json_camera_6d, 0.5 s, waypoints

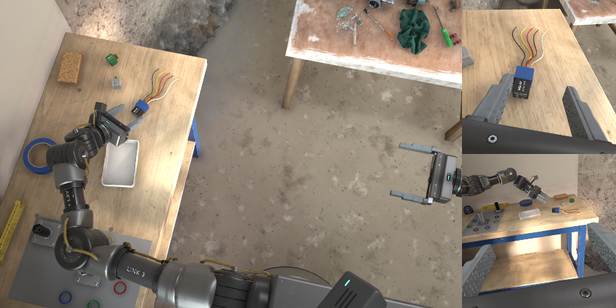R 411 38 1161, -96 -21 21, 25 -94 22, 110. L -304 -119 1434, 46 -45 76, 82 55 -16, 60. Camera 1423, 0 -32 -95
{"right": {"position": [0.411, 0.038, 1.161], "rotation": [-0.149, -0.260, -0.954, 0.252, -0.943, 0.217], "gripper": 0.110}, "left": {"position": [-0.304, -0.119, 1.434], "rotation": [0.350, -0.697, -0.625, 0.817, 0.554, -0.161], "gripper": 0.060}}

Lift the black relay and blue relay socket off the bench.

{"right": {"position": [0.411, 0.038, 1.161], "rotation": [-0.149, -0.259, -0.954, 0.251, -0.943, 0.217], "gripper": 0.110}, "left": {"position": [-0.319, -0.122, 1.467], "rotation": [0.343, -0.738, -0.582, 0.834, 0.524, -0.173], "gripper": 0.060}}
